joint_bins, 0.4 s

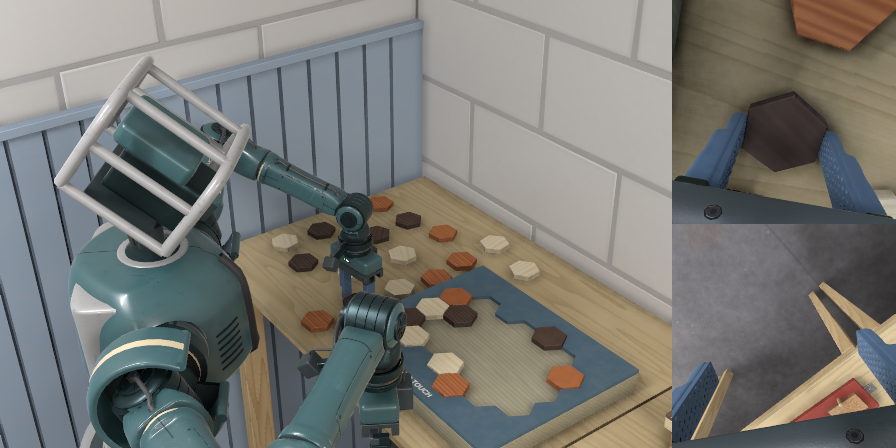R joints 116 66 -91 127 -68 102 -117, 331 -252 264, 0 0 -100, 0 100 0, 110. L joints 101 88 -123 111 82 -70 62, 339 443 18, 0 1 -100, -61 79 1, 57. Torso joints 426. Base. Camera 274 -1179 1153, 2 86 -51, 100 -4 -4

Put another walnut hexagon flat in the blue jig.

128 128 128 128 128 128 128 255 136 131 141 135 134 107 125 110 128 128 128 128
